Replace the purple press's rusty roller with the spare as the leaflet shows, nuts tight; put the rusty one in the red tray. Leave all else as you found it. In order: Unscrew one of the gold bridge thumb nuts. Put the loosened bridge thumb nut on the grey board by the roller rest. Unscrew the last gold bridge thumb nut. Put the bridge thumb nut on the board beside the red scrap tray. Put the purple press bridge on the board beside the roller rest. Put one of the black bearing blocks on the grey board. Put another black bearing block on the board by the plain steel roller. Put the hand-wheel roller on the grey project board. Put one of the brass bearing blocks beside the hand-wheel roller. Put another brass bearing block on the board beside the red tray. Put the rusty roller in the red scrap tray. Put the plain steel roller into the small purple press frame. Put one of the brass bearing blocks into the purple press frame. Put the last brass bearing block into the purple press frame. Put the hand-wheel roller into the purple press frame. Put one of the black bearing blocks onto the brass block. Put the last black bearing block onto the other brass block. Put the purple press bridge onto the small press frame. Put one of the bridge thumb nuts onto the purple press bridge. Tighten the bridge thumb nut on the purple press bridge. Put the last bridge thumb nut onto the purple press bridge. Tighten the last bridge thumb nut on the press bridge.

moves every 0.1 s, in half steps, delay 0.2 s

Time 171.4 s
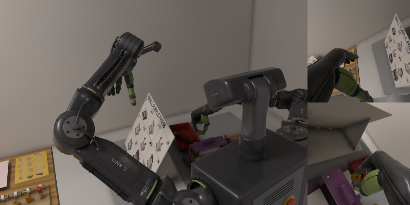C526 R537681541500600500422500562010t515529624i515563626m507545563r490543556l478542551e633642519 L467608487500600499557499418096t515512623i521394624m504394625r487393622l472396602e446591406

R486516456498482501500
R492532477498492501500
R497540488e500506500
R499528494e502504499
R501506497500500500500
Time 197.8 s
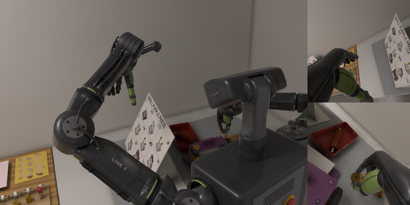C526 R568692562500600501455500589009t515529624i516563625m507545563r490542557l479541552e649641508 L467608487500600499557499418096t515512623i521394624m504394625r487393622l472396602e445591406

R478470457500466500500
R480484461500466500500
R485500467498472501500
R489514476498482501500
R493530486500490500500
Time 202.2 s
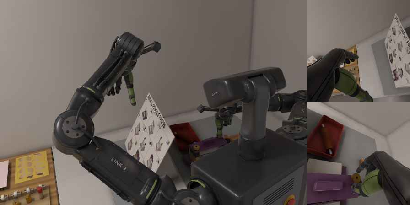C526 R561689548500600500506500600018t515523625i515569626m507544564r490543556l478542551e636643517 L467608487500600499557499418096t515512623i521394624m504394625r487393622l472396602e445591406

R499494498500466500500m499501504r500500504l500500503
R499494498502466499500r500500502l500500502
R501496497502468499500m500500502r500500502
R500496496500480500500r500500502
Rm500500501l501500501
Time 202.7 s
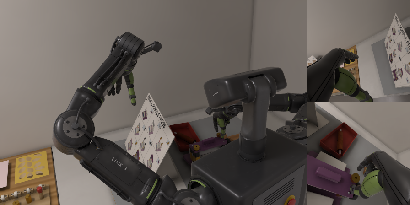C526 R561689548500600500474500596025t515519625i515574626m506544573r490541564l478540557e643642512 L467608487500600499557499418096t515512623i521394624m504394625r487393622l472396602e445591406

Rr500499501
R499498498r500499501
Rl500499501
hold
hold
R500500496
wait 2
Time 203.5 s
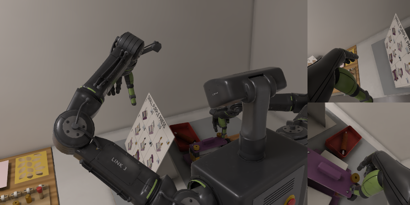C526 R561689548500600500465500594025t515519625i515574626m506543574r490540566l479539559e645642511 L467608487500600499557499418096t515512623i521394624m504394625r487393622l472396602e446591406

hold
R494498511
R488500526e486494513
R480500518
R477498507501500502500t500503499
R477500507t502508499
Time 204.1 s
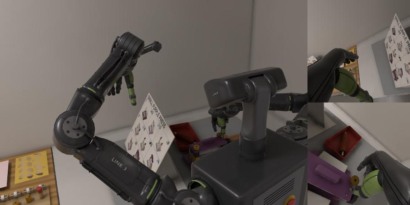C526 R560689551501600500465500594028t515516625i515574626m506543574r490540566l479539559e644642512 L467608487500600499557499418096t515512623i521394624m504394625r487393622l472396602e446591406

R480498514t502510499
R489498518t502512499
R499498522t500513499
R512498521t498511499
R520498515t496507499
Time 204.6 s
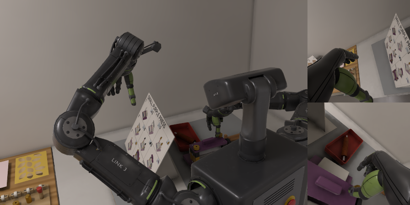C526 R555689554500600500465500594029t518515625i515574626m506543574r490540566l479539559e639642515 L467608487500600499557499418096t515512623i521394624m504394625r487393622l472396602e446591407

R526498508t495503499
R526496499t496499500
R522498490t497496501
R515498484t499495501
R508498479t500493501
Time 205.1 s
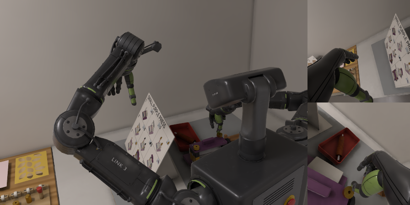C526 R560690558500600500465500594017t515527623i515574626m506543574r490540566l479539559e642642513 L467608487500600499557499418096t515512623i521394624m504394625r487393622l472396602e446591406

R501498473t501490501
R489498472t502489502
R480498476t504489502
R472498482t507491502
R469498490t510496501
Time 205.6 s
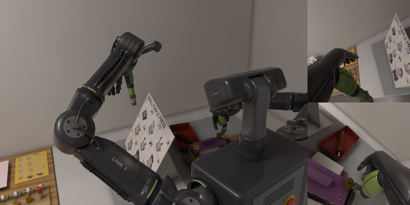C526 R562689554500600501465500594020t509523623i515574626m506543574r490540566l479539559e645642511 L467608487500600499557499418096t515512623i521394624m504394625r487393622l472396602e446591406

R470498503t510501500
R477498513t508505500
R491498518t504507499
R500496520t501507499
R510496517t498506499
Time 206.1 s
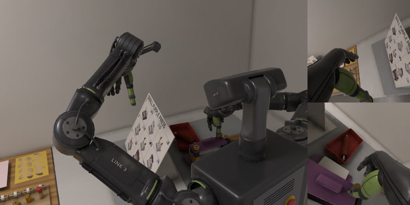C526 R555690553500600500465500594031t519512625i515574626m506543574r490540566l479539559e640642515 L467608487500600499557499418096t515512623i521394624m504394625r487393622l472396602e446591406

R518496514t496505500
R524498509t493504500
R528498503t491501500
R527500492t490497500
R523500483t491494500
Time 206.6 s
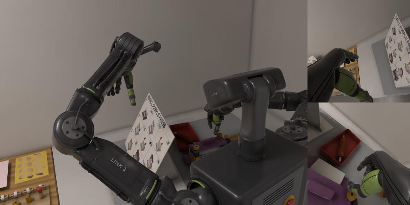C526 R557689558500600500465500594020t523524624i515574626m506543574r490540566l479539559e641642514 L467608487500600499557499418096t515512623i521394624m504394625r487393622l472396602e446591406

R512500474t492490501
R500498471t496488501
R490498474t499490501
R482498480t502493501
R474498486t505496501
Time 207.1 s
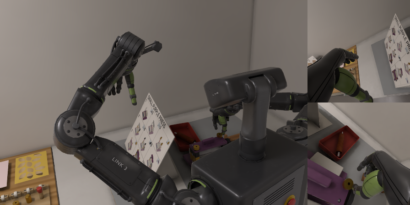C526 R562690554500600500465500594023t509521623i515574626m506543574r490540566l479539559e645642511 L468608487500600499557499418096t515512623i521394624m504394625r487393622l472396602e446591406

R473498495t506500501
R476496505t508504501
R479496512t508507501
R488496517t506511500
R499498522t503513499
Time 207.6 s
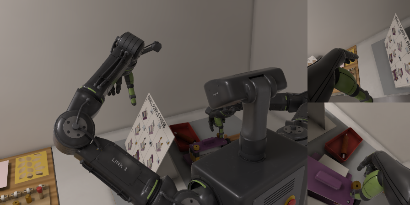C526 R557690552500600500465500594035t512509625i515574626m506543574r490540566l479539559e641642514 L467608487500600499557499418096t515512623i521394624m504394625r487393622l472396602e446591406

R510498522t500513499
R519498518t497510499
R527498510t495506499
R529498502t493502499
R527498492t493498500
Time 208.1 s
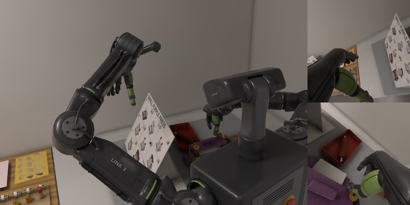C526 R556690557500600500465500594021t522523624i515574626m506543574r490540566l479539559e640643515 L467608487500600499557499418096t515512623i521394624m504394625r487393622l472396602e446591406

R521500484t494495501
R510498478t496492501
R502498475t498489501
R490498474t500488502
R481498478t503488502
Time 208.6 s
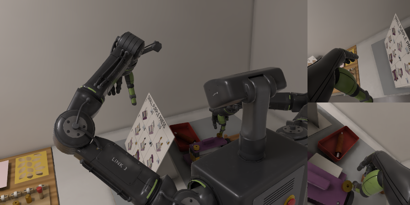C526 R562690556500600500465499594015t512528623i515574626m506543574r490540566l479539559e645642511 L467608487500600499557499418096t515512623i521394624m504394625r487393622l472396602e446591406

R473498484t506490502
R470500492t510495501
R472498502t511501500
R479498512t509506500
R489496518t505509500e486496509
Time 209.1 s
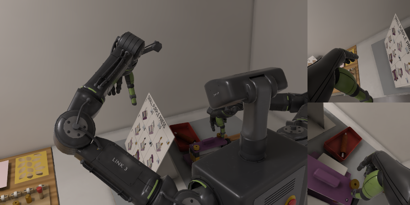C526 R558690552500600500465500594034t510510625i515574626m506543574r490540566l479539559e642643513 L467608487500600499557499418096t515512623i521394624m504394625r487393622l472396602e446591406

R500496520t502508500e497492504
R512496516t499508499
R519498513t497505499
R524498509t494504499
R528498503t491501500
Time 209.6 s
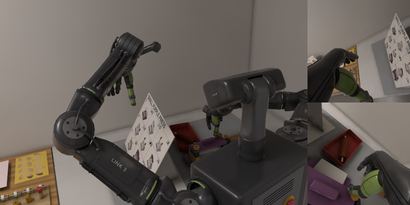C526 R555690556500600500465500594025t523518625i515574626m506543574r490540566l479539559e639642515 L467608487500600499557499418096t515512623i521394624m504394625r487393622l472396602e446592406

R527498492t490497501
R521500484t491494501
R513500476t492490501
R503498472t495488501
R489498472t499488501
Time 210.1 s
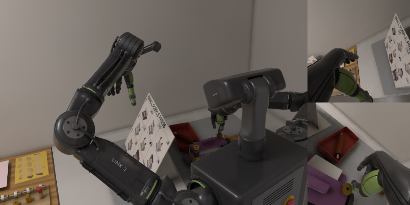C526 R561690557500600500466499594015t515529623i515574626m506543574r490540566l479539559e644642512 L467608487500600499557499418096t515512623i521394624m504394625r487393622l472396602e446591406

R482496475t502492501
R491486471t505495501
R504474465t507498501
R508480474t505503500
Rt502505500
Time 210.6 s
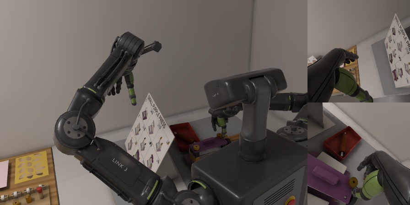C526 R560689551500600500465500594029t510514624i515574626m506543574r490540566l479539559e644642511 L467608487500600499557499418096t515512623i521394624m504394625r487393622l472396602e446592406

hold
Rt500503500
hold
hold
R498510496
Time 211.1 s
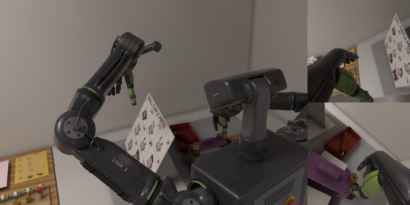C526 R561687548500600500465500594025t515518625i515574626m506543574r490540566l479539559e646641510 L467608487500600499557499418096t515512623i521394624m504394625r487393622l472396602e446591407

R497520499
R493516514
R488504526
R482498517
R477496507
